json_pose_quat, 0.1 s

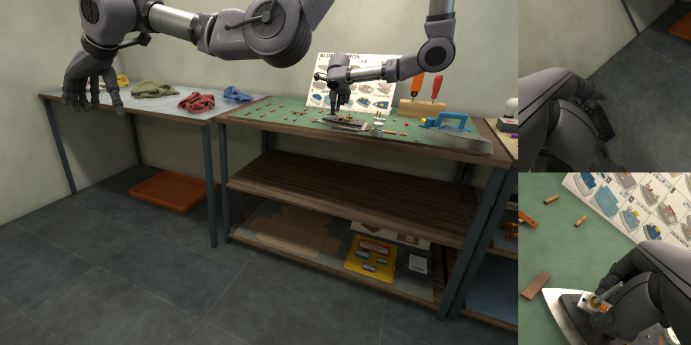R 318 -411 848, 2 -1 -100, 10 -99 1, 15, tips 14 30 124, 22 60 125, 5 61 125, -12 43 56, -28 40 51. L 593 425 985, 0 0 -100, -100 0 0, 96, tips 15 12 123, 26 -105 124, 5 -106 125, -16 -106 122, -40 -102 103. Base. Camera -62 798 1141, 48 -77 -43, -85 -53 1
{"right": {"position": [0.318, -0.411, 0.848], "rotation": [0.006, 0.999, 0.052, 0.012], "gripper": 0.015, "thumb": [0.014, 0.030, 0.124], "index": [0.022, 0.060, 0.125], "middle": [0.005, 0.061, 0.125], "ring": [-0.012, 0.043, 0.056], "little": [-0.028, 0.040, 0.051]}, "left": {"position": [0.593, 0.425, 0.985], "rotation": [0.001, -0.707, 0.707, 0.000], "gripper": 0.096, "thumb": [0.015, 0.012, 0.123], "index": [0.026, -0.105, 0.124], "middle": [0.005, -0.106, 0.125], "ring": [-0.016, -0.106, 0.122], "little": [-0.040, -0.102, 0.103]}, "base": [0.000, 0.000, 0.000]}

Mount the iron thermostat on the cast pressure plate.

{"right": {"position": [0.324, -0.411, 0.840], "rotation": [0.006, 0.999, 0.050, 0.015], "gripper": 0.000, "thumb": [0.017, 0.048, 0.119], "index": [0.021, 0.051, 0.122], "middle": [0.005, 0.054, 0.122], "little": [-0.027, 0.040, 0.051]}, "left": {"position": [0.592, 0.425, 0.985], "rotation": [0.000, -0.707, 0.707, 0.000]}}
